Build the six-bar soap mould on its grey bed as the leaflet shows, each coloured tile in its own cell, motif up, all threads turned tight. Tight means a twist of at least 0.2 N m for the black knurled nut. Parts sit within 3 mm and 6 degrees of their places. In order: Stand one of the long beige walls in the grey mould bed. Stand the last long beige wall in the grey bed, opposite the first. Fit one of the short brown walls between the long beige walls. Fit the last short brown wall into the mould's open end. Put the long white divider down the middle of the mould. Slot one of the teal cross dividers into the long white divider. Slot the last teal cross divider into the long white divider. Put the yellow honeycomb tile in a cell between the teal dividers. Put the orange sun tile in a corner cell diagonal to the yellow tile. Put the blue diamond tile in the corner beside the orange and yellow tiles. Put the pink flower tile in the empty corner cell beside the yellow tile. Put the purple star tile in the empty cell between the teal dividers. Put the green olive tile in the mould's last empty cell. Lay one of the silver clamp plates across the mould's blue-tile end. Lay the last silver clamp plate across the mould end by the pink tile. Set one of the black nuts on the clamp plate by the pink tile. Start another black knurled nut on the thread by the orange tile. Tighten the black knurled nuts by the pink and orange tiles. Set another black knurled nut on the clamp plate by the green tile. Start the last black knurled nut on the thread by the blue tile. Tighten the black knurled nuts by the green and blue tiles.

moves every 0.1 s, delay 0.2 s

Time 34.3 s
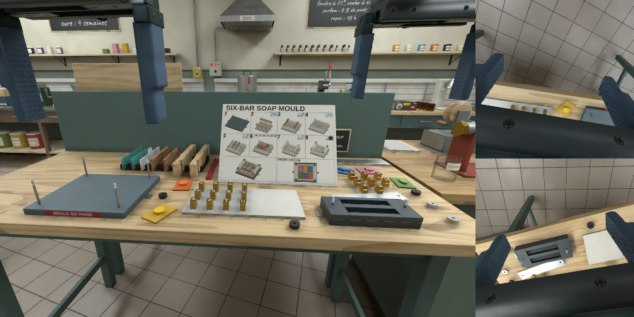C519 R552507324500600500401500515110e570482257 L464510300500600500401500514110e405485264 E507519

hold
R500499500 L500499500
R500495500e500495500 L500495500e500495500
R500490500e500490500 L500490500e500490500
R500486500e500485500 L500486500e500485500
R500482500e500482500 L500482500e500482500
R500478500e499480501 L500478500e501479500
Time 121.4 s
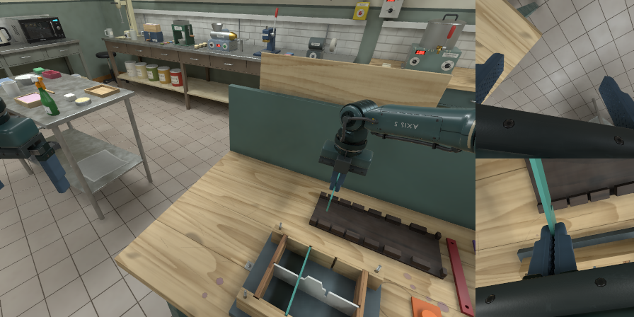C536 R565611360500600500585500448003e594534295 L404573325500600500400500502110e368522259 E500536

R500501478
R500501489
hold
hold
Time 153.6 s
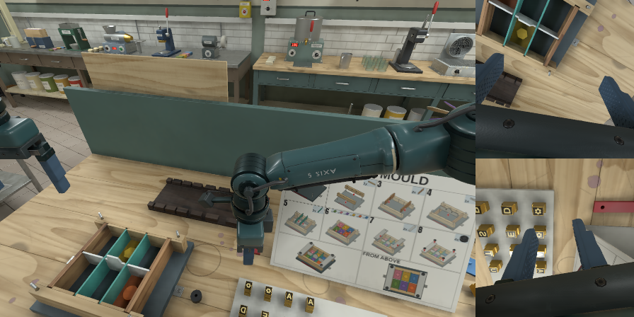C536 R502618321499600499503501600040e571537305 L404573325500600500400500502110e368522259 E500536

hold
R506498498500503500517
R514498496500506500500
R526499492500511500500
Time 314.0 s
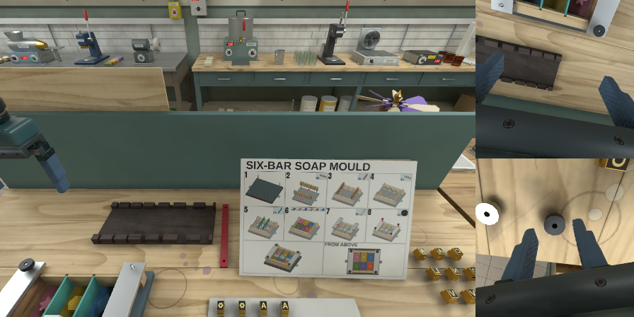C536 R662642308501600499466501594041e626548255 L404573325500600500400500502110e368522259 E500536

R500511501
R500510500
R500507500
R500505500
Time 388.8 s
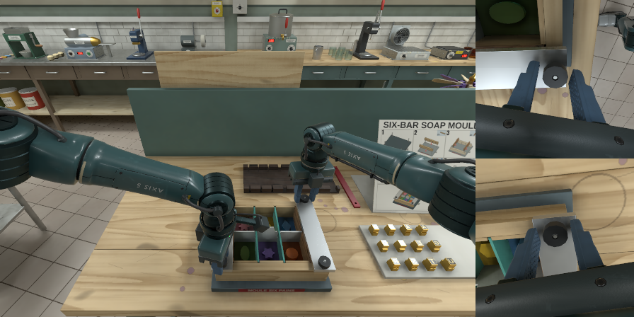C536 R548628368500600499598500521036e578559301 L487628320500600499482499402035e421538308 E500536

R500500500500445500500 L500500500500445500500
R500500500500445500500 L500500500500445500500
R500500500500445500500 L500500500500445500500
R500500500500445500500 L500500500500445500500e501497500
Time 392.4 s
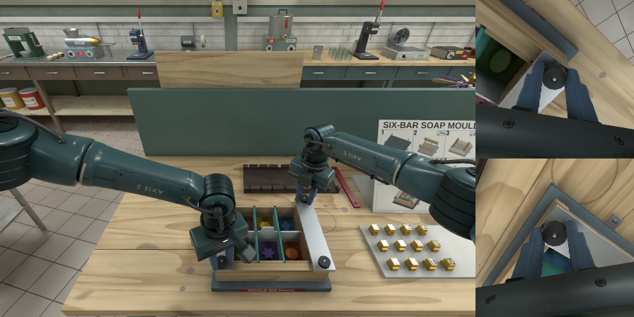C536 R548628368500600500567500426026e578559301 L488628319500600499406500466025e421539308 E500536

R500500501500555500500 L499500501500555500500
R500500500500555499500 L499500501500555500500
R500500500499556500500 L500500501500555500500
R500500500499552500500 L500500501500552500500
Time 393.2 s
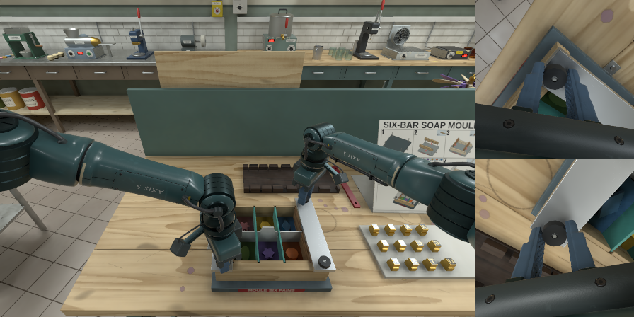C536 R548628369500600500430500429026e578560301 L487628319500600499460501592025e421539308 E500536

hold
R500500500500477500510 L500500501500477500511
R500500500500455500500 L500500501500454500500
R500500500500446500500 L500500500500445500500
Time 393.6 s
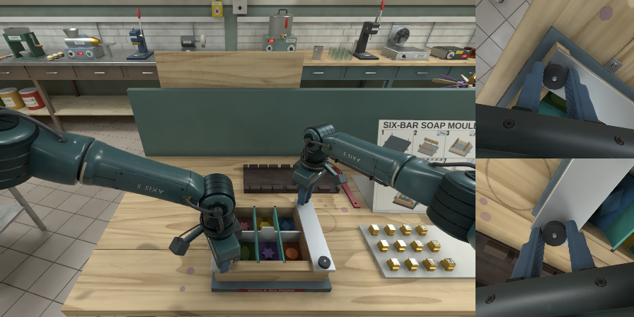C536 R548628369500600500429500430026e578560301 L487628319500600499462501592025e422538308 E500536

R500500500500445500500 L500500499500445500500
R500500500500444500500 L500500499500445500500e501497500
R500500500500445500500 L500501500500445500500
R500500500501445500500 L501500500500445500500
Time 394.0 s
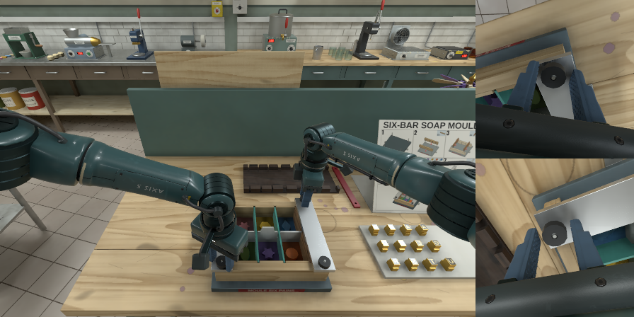C536 R548628368500600500494500400036e578560301 L487628320500600499410500543036e421539308 E500536

R500500500501445500500 L500500500500445500500
R500500500500445500500 L500500500500445500500
R500500501500445500500 L500500500500445500500
R500500501500445500500 L500500500500444500500
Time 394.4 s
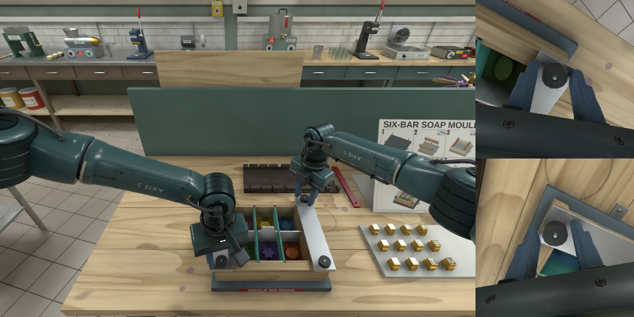C536 R548628368500600500569500427036e578559301 L487627320500600499407500464036e422538308 E500536

R500500500500445500500 L500500500500445500500e500498500
R500499500500444500500 L500500500500445500500
R500500500500445500500 L500500500500445500500
R500500500500445501500 L500500499500445500500
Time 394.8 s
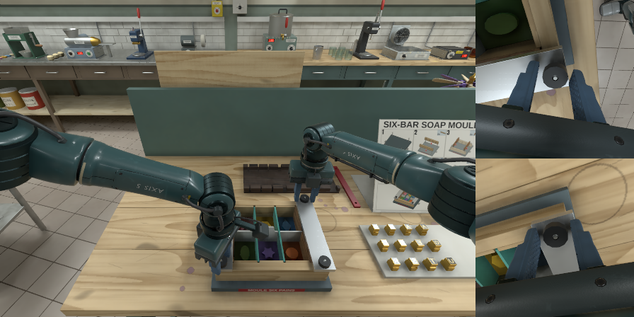C536 R548628369500600500600500501036e578558302 L487628320500600499463499407036e421538308 E500536

R500500500500445501500 L500500500500445500500e502498501
R501500500501445500500 L500500500500445501500
R500500500501445500500 L500500500500445501500
R500500500500445500500 L500500500501445500500
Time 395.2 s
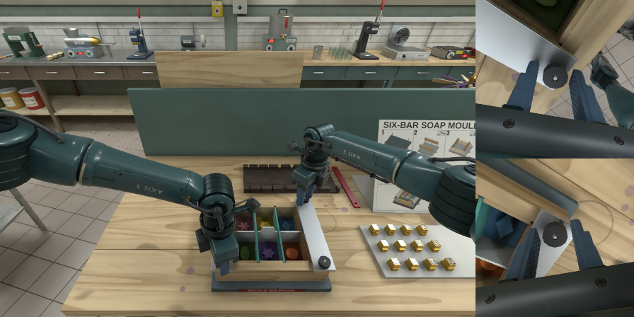C536 R548628369500600500568500573036e578558302 L487628320500600499542499409036e421538308 E500536

R500500500500445500500 L500500500501445500500
R500500500500445500500 L500500500500445500500e500500500
R500500500500445500500 L500500500500445500500
R500500499500445500500 L500500500500445500500
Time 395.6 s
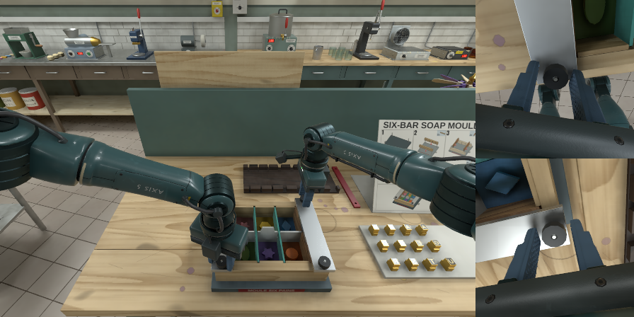C536 R548628369500600500493500600036e578557302 L487628320500600500595500469036e421539308 E500536

R500500500500445500500 L500500500500445500500e500499500
R500500500500445500500 L500500500500445500500
R500500500500445500500 L500500500500445500500
R500500500500445500500 L500500500500445500500e500498500
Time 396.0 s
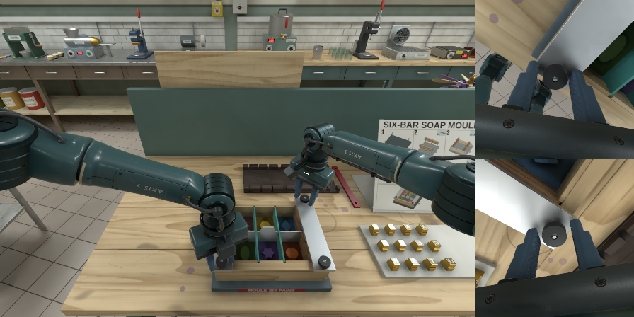C536 R548628369500600500422500563036e578557302 L487628320500600499588500548036e421538308 E500536

R500500500500452500464 L500500500500452500464
R500500500500490500500 L500500500500490500500
R500500500500531500500 L500500500500531500500
R500500500500552500500 L500500500500551500500
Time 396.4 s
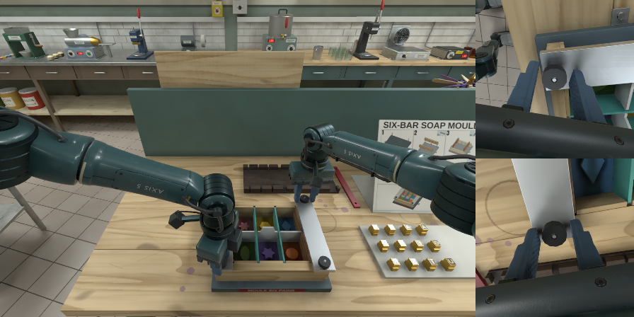C536 R548628369500600500400500490036e578557302 L487628320500600499529500596033e422538308 E500536

R500500500500555500500 L500500500500555500500
R500500500500555500500 L500500500500556500500e501497500
R499500500500556500500 L500500500500556500500
R499500500500556500500 L500500500500555500500
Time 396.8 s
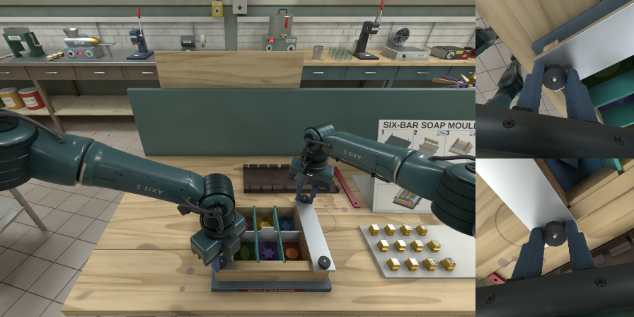C536 R548628369500600500413500548026e578557302 L487628320500600499578500563024e421539308 E500536

R499500500500555500500 L500500500500555500500
R499500500499555500500 L499500500500555500500
R499500500499555500500 L499500500500555500500
R499500500500555500500 L499500500500555500500e501497500
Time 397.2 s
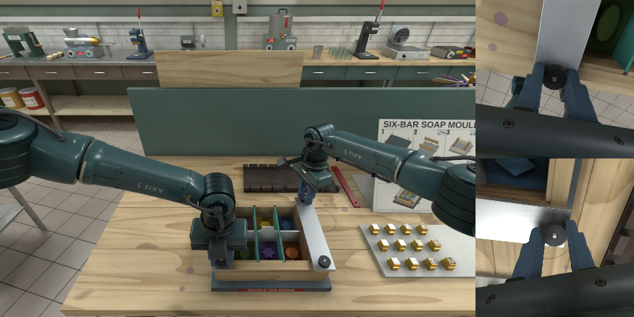C536 R548628368500600500476500597026e578557302 L487627320500600499599500486024e422538308 E500536

R499500500500555500500 L499500500500555500500
R499500500500555500500 L499500500500555500500
R499500501500555500500 L499500500500555500500
R499500501500555500500 L499500500500555500500
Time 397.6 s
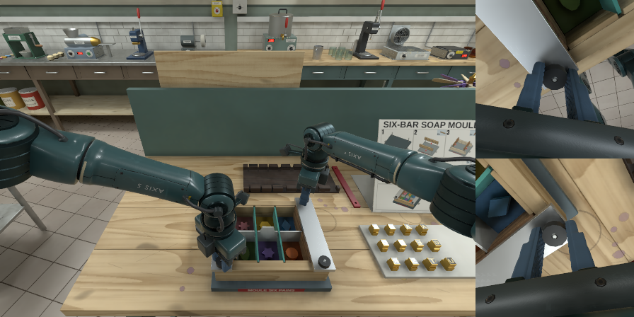C536 R548628368500600500554500584026e578558302 L488628320500600499558499418024e422538308 E500536

R499500501500555500500 L499500500500555500500
R499500501500556500500 L499500500500556500500e501497500
R500500501500555500500 L499500501500556500500
R500500501500555500500 L499500501500555500500
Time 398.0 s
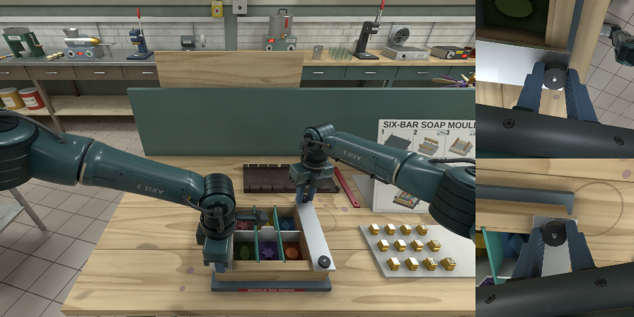C536 R548628368500600500598500518026e578558302 L488628320500600499480499402024e421539308 E500536

R500500501500555500500 L499500501500555500500
R500500501500555500500 L499500501500555500500
R500500501500555500500 L499500501500555500500
R500500501500556500500 L499500501500555500500e500497500
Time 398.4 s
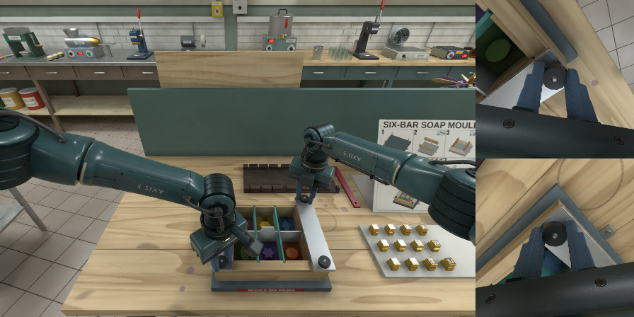C536 R548628369500600500580500441026e578559301 L488628320500600499415500448024e421539308 E500536

R500500501499556500500 L499500501500555500500
R500500500499555500500 L499500501500555500500
R500500500500555500500 L499500501500555500500
R500500500500555500500 L500500501500555500500
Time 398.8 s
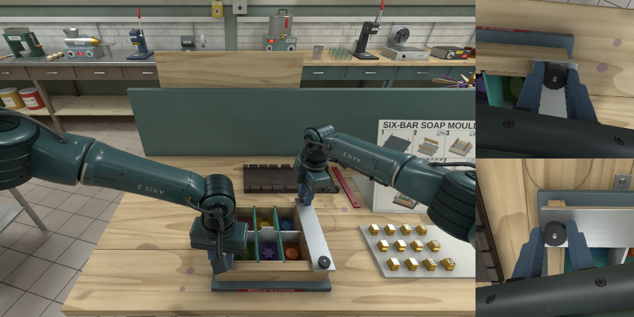C536 R548629369500600500511500401026e578560301 L487628320500600499404500527024e422539308 E500536

R500500500499551500500 L500500501500551500500
R500500500499533500500 L500500501500533500500
R500500500500512500500e500496501 L500500501500512500500
hold
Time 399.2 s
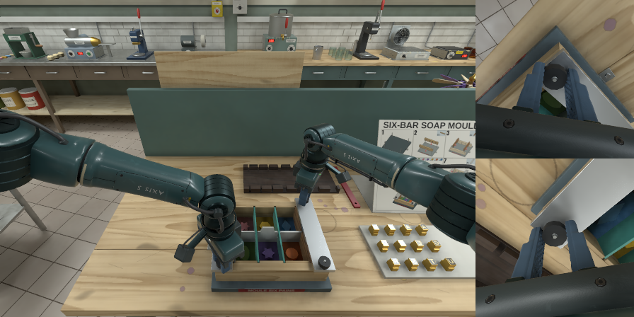C536 R548629369500600500437500423026e578561301 L487628320500600500452500588024e421539308 E500536

hold
R500500500500477500510 L500500501500477500512e501495500
R500500500500454500500 L500500501500454500500
R500500500500445500500 L500500500500445500500
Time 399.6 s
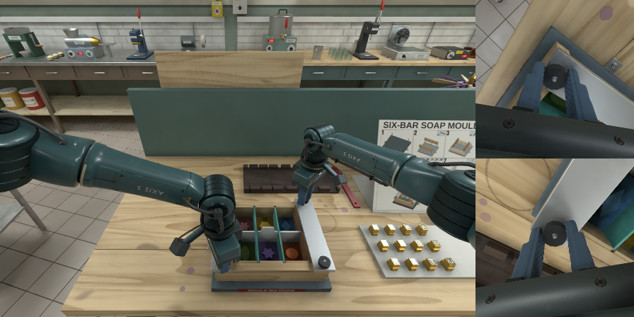C536 R548629369500600500429500430026e578560301 L487628320500600500462500592024e421539308 E500536

R500500500500445500500 L500500499500445500500
R500500500500445500500 L500500499500445500500
R500500500500445500500 L500500500500444500500
R500500500500445500500 L500500500500444500500e500498500
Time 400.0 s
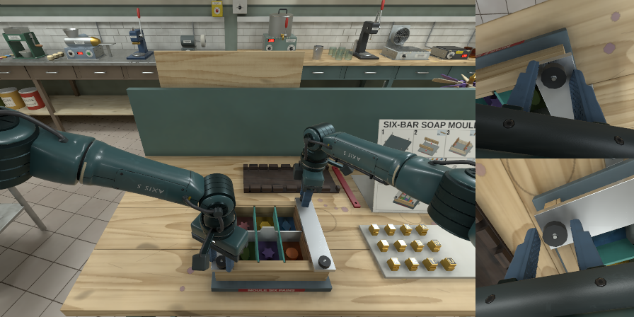C536 R548628368500600500494500400036e578559301 L487628320500600500410500543036e422538308 E500536

R500500500500444500500 L500500500500445499500
R500499500501444500500 L500500500500445500500
R500500500501445501500 L500500500500445500500
R500500501500445500500 L501500500500445500500e500498500
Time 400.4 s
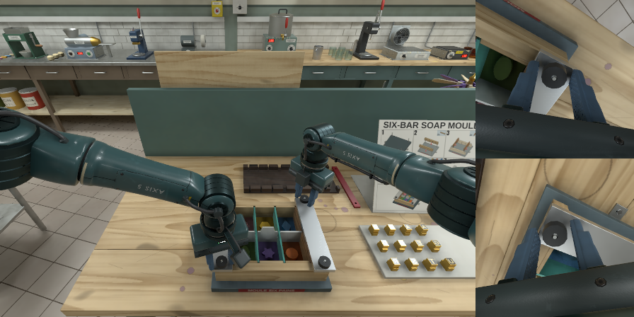C536 R548629368500600499569499428036e577559302 L487628320500600499407500463036e422538308 E500536

R500500501500445500500 L500500500500445500500
R499500500500445500500 L500500500500445500500
R500500500500446500500 L500500500500445500500
R500500500500445500500 L500500500501445500500
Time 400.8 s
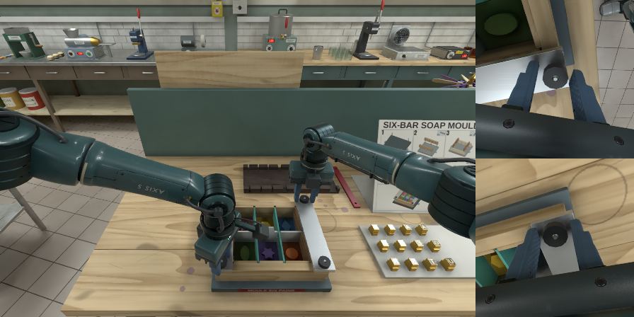C536 R548628369500600500600500501036e577558302 L487628320500600499463499407036e422539308 E500536

R500500500500445500500 L500500500501445500500e501496500
R500500500500445500500 L500500499500445500500
R500500500500445501500 L500499500500445500500
R500500500500445501500 L500500500500445500500
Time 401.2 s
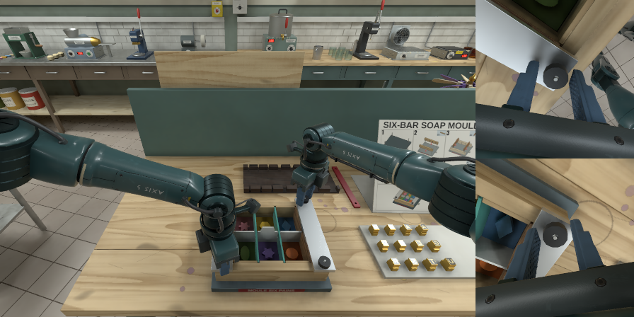C536 R548628369500600500568500574036e578558302 L487628320500600500543500410036e422538308 E500536

R500500500500445500500 L500500500500445500500
R500500500500445500500 L500500500500445500500
R500500500500445500500 L500500500500445500500e500498500
R500500500500445500500 L500500500500445500500
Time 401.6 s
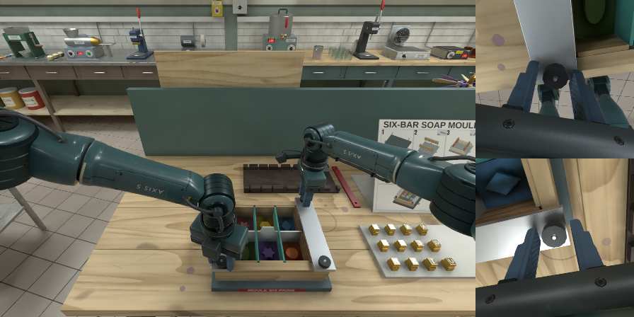C536 R548628369500600500493500600036e578557302 L487628320500600499595500469036e421538308 E500536

R500500500500445500500 L500500500500445500500
R500500500500445500500 L500500500500445500500
R500500500500445500500 L500500500500445500500e502498501
R500500500500445500500 L500500500500445500500
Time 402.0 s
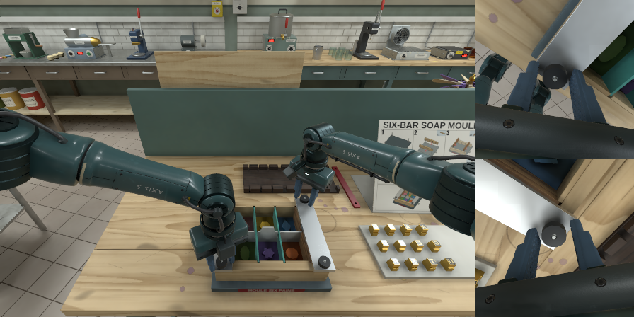C536 R548628369500600500422500563036e577557302 L487628320500600499587500549036e421539308 E500536

R501500500500452500464 L500500500500452500464
R500500500500490500500 L500500500500490500500
R500500500500531500500 L500500500500531500500
R500500500500550500500 L500500500500550500500
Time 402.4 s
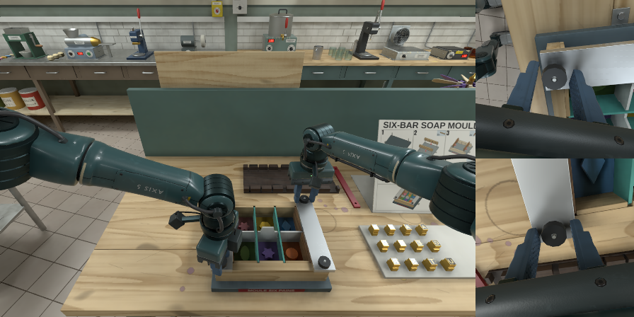C536 R548629369500600500400500490032e577557302 L487628320500600500528500596035e421538308 E500536

R500500500500554500500 L500500500500554500500
R499500500500554500500 L500500500500555500500e501498500
R499500500500554500500 L500500500500555500500
R499500500500554500500 L500500500500554500500
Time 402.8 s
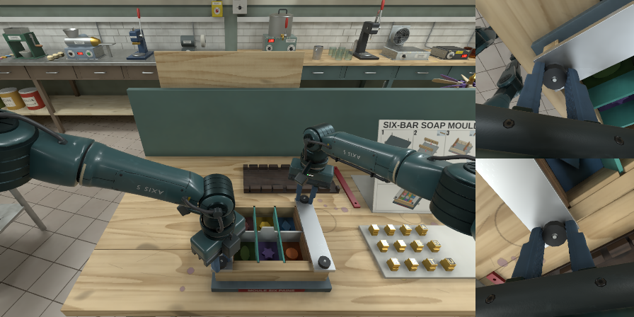C536 R548629369500600500412500547025e578557302 L487628320500600499577500564024e421539308 E500536

R499500500500554500500 L500500500500554500500
R499500500500554500500 L499500500500554500500
R499500500500554500500 L499500500500554500500e500497500
R499500500500554500500 L499500500500554500500
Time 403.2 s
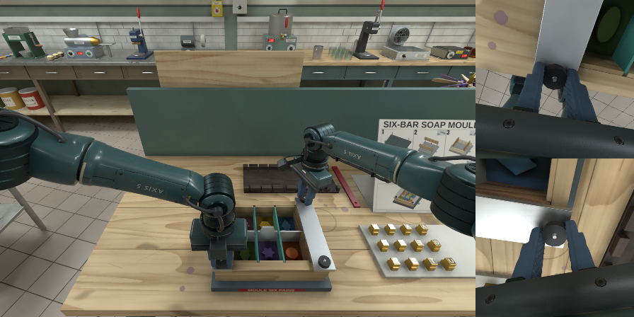C536 R548628368500600500473500596025e578557302 L488628320500600499599500488024e421539308 E500536

R499500500500554500500 L499500500500554500500
R499500500500555500500 L499500500500554500500
R499500501500554500500 L499500500500554500500
R499500501500554500500 L499500500500555500500
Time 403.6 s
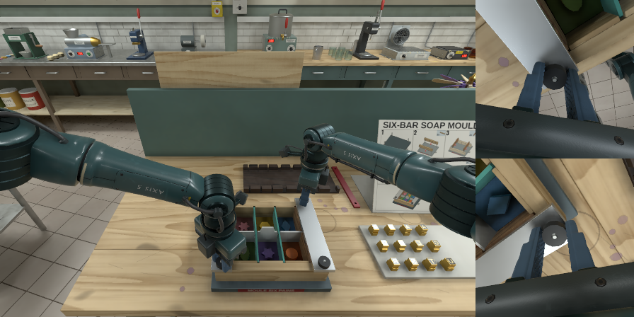C536 R548629368500600500551500586025e578558302 L488628320500600499561499420024e421539308 E500536

R499500501500554500500 L499500500500554500500e501497500
R499500501500554500500 L498500500500554500500
R499500501500554500500 L498500501500554500500
R500500501500554500500 L499500501500554500500
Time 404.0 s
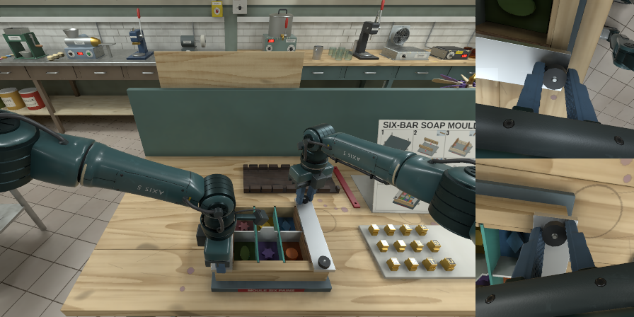C536 R548629368500600500597500524025e578559302 L488628320500600499485499401024e422539308 E500536

R500500501500555500500 L499500501500554500500
R500500501500555500500 L499500501500554500500
R500500501500554500500 L499500501500554500500e501497500
R500500500500555500500 L499500501500554500500
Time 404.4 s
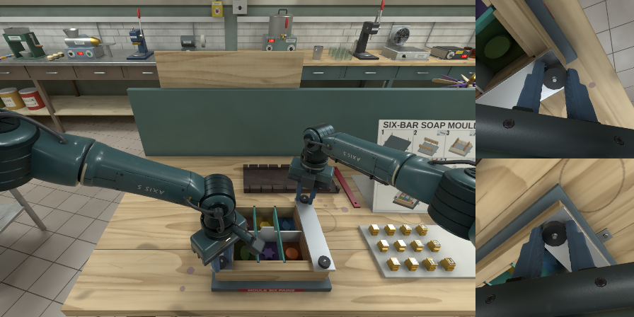C536 R548629368500600500584500446025e578559301 L488628319500600499418500442024e421539308 E500536

R499500500500551500500 L499500501500554500500
R499500500500532500500 L499500501500554500500
R500500500500512500500 L499500501500555500500
L500500501500555500500e500499500
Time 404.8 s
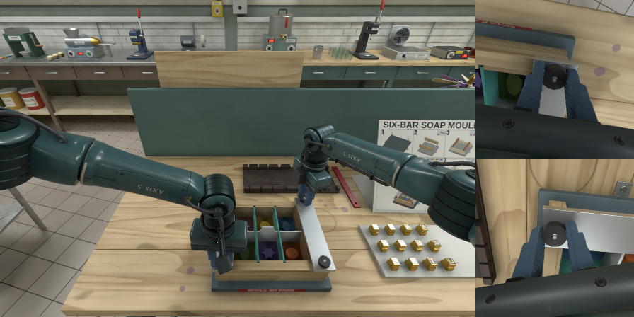C536 R548628369500600500522500402025e578560301 L487628319500600499402500518024e422538308 E500536

L500500501500551500500
L500500501500534500500
hold
hold
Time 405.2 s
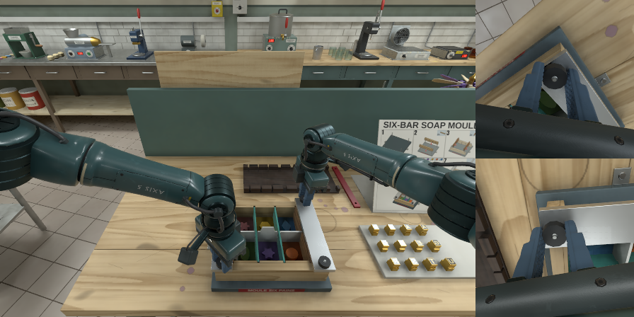C536 R548629368500600500512500401024e578560301 L488628320500600499442501582026e422539308 E500536

hold
R500500500499520500500
R500500500499536500500
R500500500500528500500
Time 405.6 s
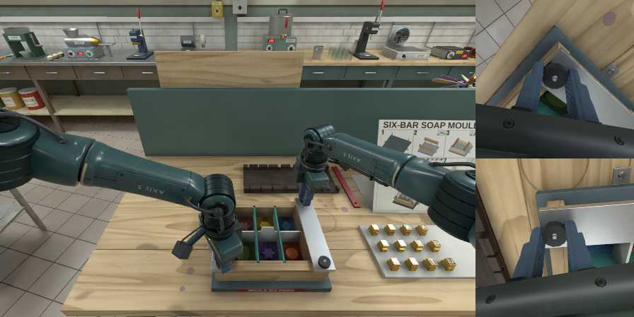C536 R548629368500600500512500401024e578560301 L488628320500600499452501588026e422539308 E500536

R500500500500511500500
hold
hold
R500500500500511500500
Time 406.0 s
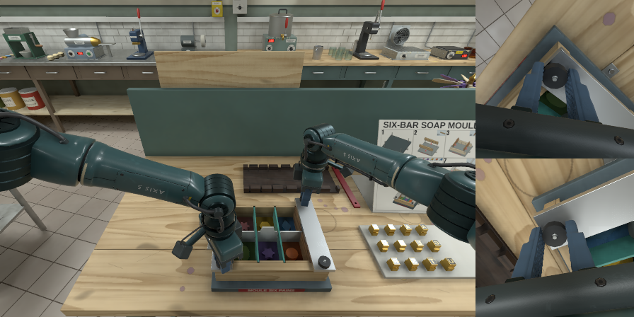C536 R548629368500600500478500402025e578560301 L488628320500600499452501588026e422539308 E500536

R500500500500519500500
R499500500500514500500
hold
hold
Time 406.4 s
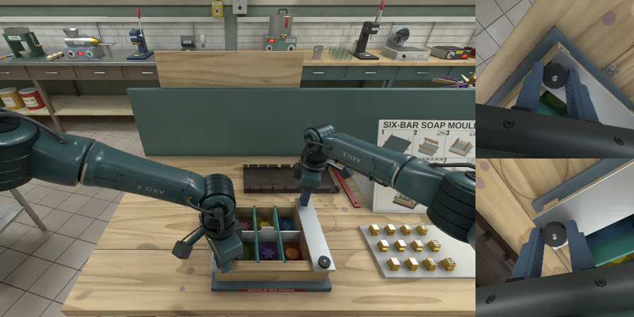C536 R548629368500600500465500406026e578560301 L488628320500600499452501588026e422539308 E500536

R499500500500501500500
hold
R500500500500501500510 L499500500500501500510
hold
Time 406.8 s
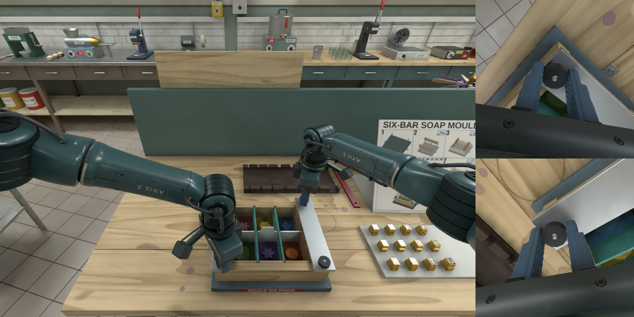C536 R548629368500600500461500408026e578560301 L488628320500600499452501588026e421539308 E500536

L499500500500500500500
hold
R500497500 L501498500
R500493500 L501494500
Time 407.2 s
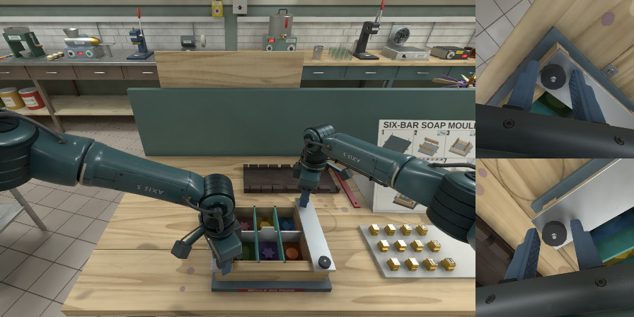C536 R548629368500600500461500408036e578560301 L487628320500600499453501588036e421539308 E500536

R500485500 L500487499
R502478499 L499479499
R505470495 L494473500500498500500
R511465489e523481494 L486470501500496500500e484479493
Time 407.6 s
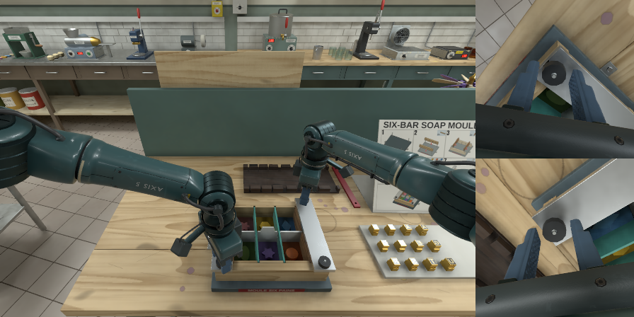C536 R548625368500600500460500408036e579559301 L487625319500600499452501588036e421537307 E500536

R519463480500500500534 L476470501500493500534
R526464472 L464472501500489500500
R532466466 L455475501500486500500
R536467461 L448478502500484500500
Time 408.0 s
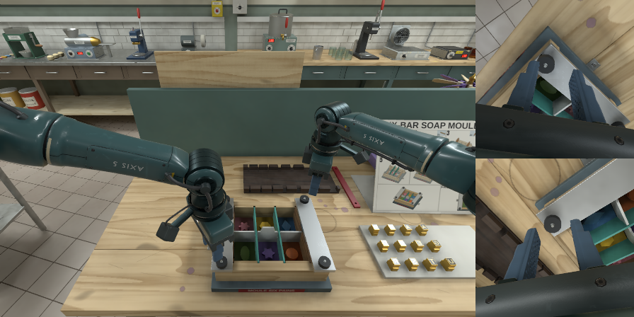C536 R552611364500600500460501408040e589552298 L481613320500600500447500585037e414529304 E500536

R538468459 L444480502499483500500
R538469458499499500500 L444480502499483501500e458492466
R536471462 L449482501500485501500e465493467
R531475467 L456484501500487500500e471497470
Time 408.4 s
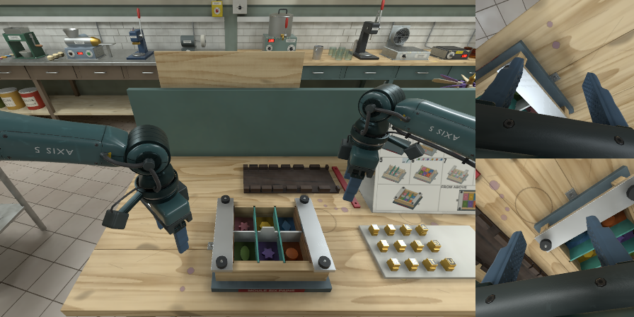C536 R567597348500600501460501408070e607546284 L460603321501600500429501571070e394525293 E500536

R523481475 L467488501499490500500
R516488484 L477493502499493501500
R509493492 L487496502500496501500
R504498497
